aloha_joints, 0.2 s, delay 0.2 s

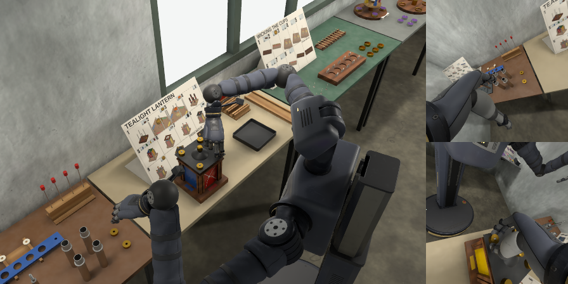R joints 98 49 -93 103 130 -77 -70, 433 -139 190, -1 0 -100, -50 87 1, 17, tips 14 29 124, 24 62 126, 6 61 126, -10 43 56, -22 41 51. L joints 67 63 -18 119 76 -114 37, 442 344 347, 0 0 -100, -100 0 0, 96, tips 15 12 123, 21 -106 124, 4 -106 125, -13 -107 122, -28 -104 102. Torso joints 604. Base. Camera -26 826 1287, 32 -64 -70, -90 -45 0
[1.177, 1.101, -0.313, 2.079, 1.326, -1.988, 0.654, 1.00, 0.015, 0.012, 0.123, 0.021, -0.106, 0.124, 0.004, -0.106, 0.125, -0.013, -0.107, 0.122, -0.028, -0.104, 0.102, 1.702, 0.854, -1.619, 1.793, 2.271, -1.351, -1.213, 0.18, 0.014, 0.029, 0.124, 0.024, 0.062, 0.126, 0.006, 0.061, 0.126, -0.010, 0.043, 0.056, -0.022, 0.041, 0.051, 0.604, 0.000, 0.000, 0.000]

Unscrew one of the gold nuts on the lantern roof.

[1.179, 1.100, -0.314, 2.080, 1.326, -1.989, 0.655, 1.00, 0.015, 0.012, 0.123, 0.021, -0.106, 0.124, 0.004, -0.106, 0.125, -0.013, -0.107, 0.122, -0.028, -0.104, 0.102, 1.714, 0.923, -1.628, 1.873, 2.213, -1.224, -1.013, 0.20, 0.014, 0.028, 0.124, 0.024, 0.064, 0.126, 0.006, 0.062, 0.126, -0.010, 0.044, 0.055, -0.021, 0.041, 0.051, 0.604, 0.000, 0.000, 0.000]
